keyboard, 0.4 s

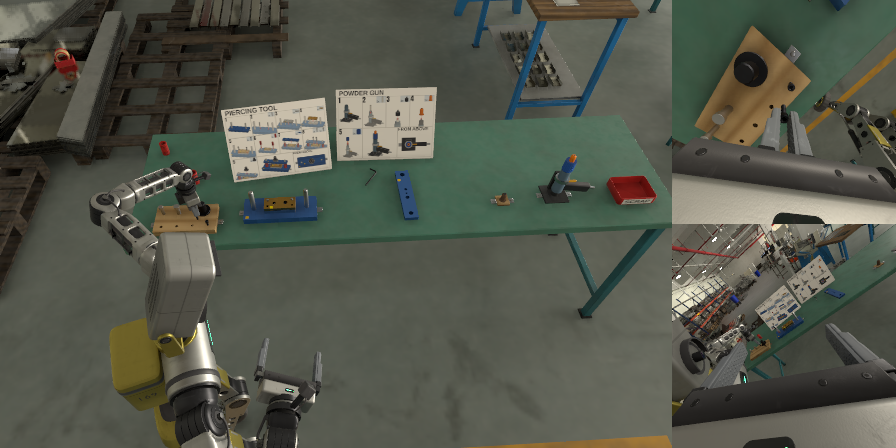R -106 1018 435, 4 20 98, 92 36 -11, 110. L -535 1402 1151, 0 100 0, 50 0 -87, 11. Base. Camera 1518, -1 79 61, 100 1 0

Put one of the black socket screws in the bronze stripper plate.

L> d85 r23 s1 e9 x11
